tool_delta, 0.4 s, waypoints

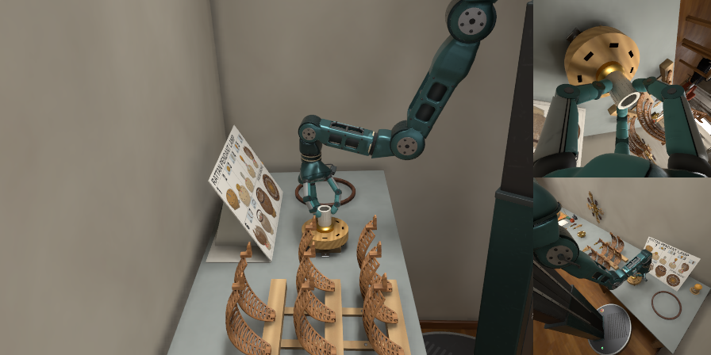R 110 746 1273, 17 81 -55, 25 -58 -77, 35, tips 0 -26 151, 22 13 152, -22 13 151. Base. Camera 855, -3 44 90, 100 7 0

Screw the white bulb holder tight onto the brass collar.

R503503501499442580485t500522489i469482480m530483481
